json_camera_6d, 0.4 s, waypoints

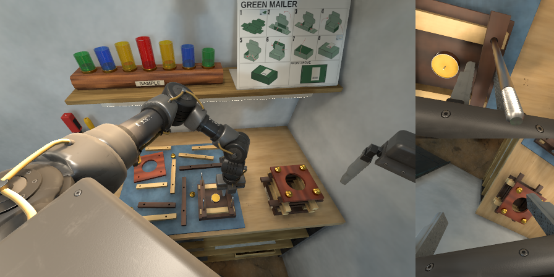R 319 107 307, 0 70 72, -73 -49 47, 110. L 89 236 744, 0 69 72, 100 -6 6, 28. Base. Head 32 46. Camera 763, 0 -70 -72
{"right": {"position": [0.319, 0.107, 0.307], "rotation": [-0.682, 0.525, -0.509, -0.731, -0.491, 0.474], "gripper": 0.110}, "left": {"position": [0.089, 0.236, 0.744], "rotation": [-0.090, -0.718, 0.691, 0.996, -0.063, 0.064], "gripper": 0.028}, "base": [0.000, 0.000, 0.000], "head": [0.555, 0.800]}

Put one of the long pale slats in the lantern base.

{"right": {"position": [0.319, 0.107, 0.307], "rotation": [-0.682, 0.525, -0.509, -0.731, -0.491, 0.474], "gripper": 0.110}, "left": {"position": [0.087, 0.223, 0.730], "rotation": [-0.082, -0.714, 0.696, 0.997, -0.061, 0.054], "gripper": 0.031}, "base": [0.000, 0.000, 0.000], "head": [0.554, 0.800]}
